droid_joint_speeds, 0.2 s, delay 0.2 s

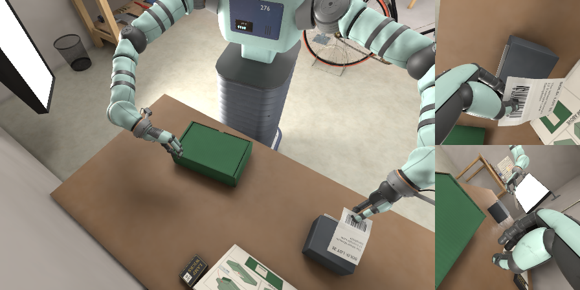R joints 74 42 -71 59 -50 63 73, 596 -72 142, 9 43 -90, -1 90 43, 14, tips 12 26 104, 18 53 106, 4 53 106. L joints 55 80 -55 67 -78 66 -58, 602 458 177, 79 -53 -31, 34 -4 94, 0, tips 13 -38 104, 18 -45 105, 2 -44 105. Torso joints 247. Base. Camera 883 237 761, -49 -27 -83, -42 91 -5

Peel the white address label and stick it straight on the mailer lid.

[0.00, 0.03, 0.00, 0.06, 0.00, -0.04, 0.03, 0.82, 0.000, 0.000, 0.000, 0.000, 0.000, 0.000, 0.000, 0.000, 0.000, -0.02, 0.03, 0.01, 0.04, 0.01, -0.02, 0.01, 1.00, 0.000, 0.000, 0.000, 0.000, 0.000, 0.000, 0.000, 0.000, 0.000, 0.000, -0.012, 0.000, -0.01]
